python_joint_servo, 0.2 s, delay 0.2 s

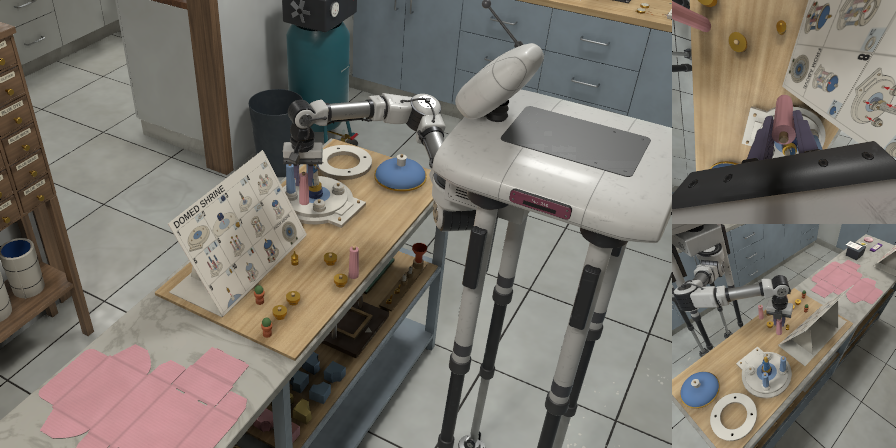R joints 54 105 -80 104 -73 96 -69, 719 -3 215, -1 0 -100, 86 51 0, 26. Torso joints 666. Base. Camera -309 1522 1477, 41 -68 -61, -86 -52 0
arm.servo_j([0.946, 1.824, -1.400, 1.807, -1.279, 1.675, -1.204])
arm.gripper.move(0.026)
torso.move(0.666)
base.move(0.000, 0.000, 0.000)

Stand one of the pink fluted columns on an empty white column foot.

arm.servo_j([1.090, 1.775, -1.427, 1.734, -1.344, 1.683, -1.429])
arm.gripper.move(0.000)
